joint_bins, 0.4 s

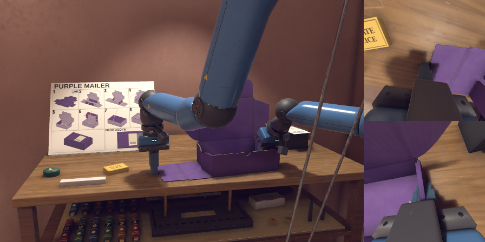R joints -24 -3 94 -18 -59 32, 514 -84 29, 59 -3 -80, -5 -100 0, 13. L joints 13 16 75 1 -91 -17, 518 315 12, 0 -2 -100, -6 -100 2, 0. Torso joints 831. Base. Camera -427 531 380, 93 -31 -21, -31 -95 0

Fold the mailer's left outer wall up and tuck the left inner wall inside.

128 127 129 128 128 127 25 123 126 131 128 127 133 0 128 128 128 128
